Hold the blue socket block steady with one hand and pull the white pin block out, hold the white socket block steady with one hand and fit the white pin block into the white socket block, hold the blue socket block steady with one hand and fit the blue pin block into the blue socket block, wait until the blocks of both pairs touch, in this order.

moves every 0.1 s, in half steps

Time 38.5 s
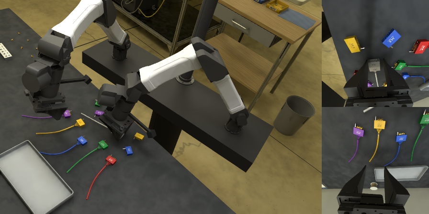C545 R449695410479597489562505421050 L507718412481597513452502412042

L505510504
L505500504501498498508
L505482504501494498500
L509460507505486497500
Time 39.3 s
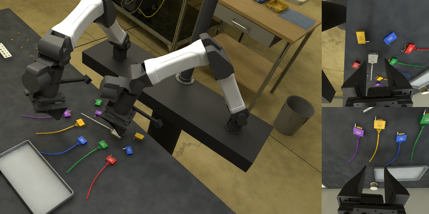C545 R449695410479597489562505421050 L509707409480597509473503404050

L518490474498460499500
L519498472498460499500
L519502469498460499500
L517502468500462500500
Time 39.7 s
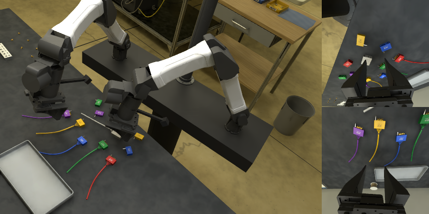C545 R449695410479597489562505421050 L513707404479598503498503400050

L516502470500462500500
L517502472498464499500
L514502475498468499500
L512502479500472500500
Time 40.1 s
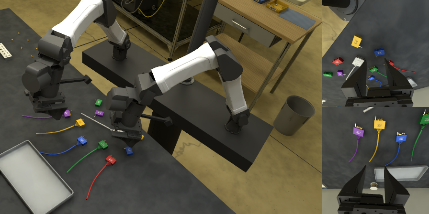C545 R449695410479597490562505421050 L516708399479598498521502402050

L508502483500476500500
L507500488500482500500
L505500491498488499500
L502500494
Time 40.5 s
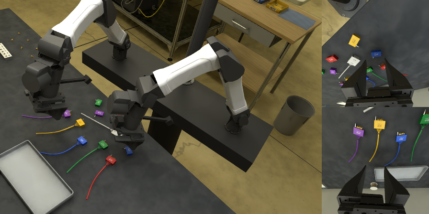C545 R449695410479597489562505421050 L517708397480598496531502405050

L502500497500496500500
L501500498
hold
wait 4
L501512498500502500500
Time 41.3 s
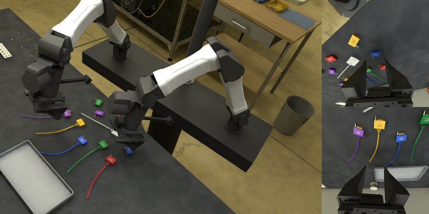C545 R449695410479597489562505421050 L517708397480598496532502405050

L502528497
L502538497502504501500
L501540496
L500536497
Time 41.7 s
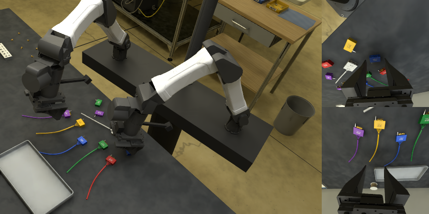C545 R449695410479597489562505421050 L518715396480598496530503405050

L500530500
L499522502
L499516502
hold
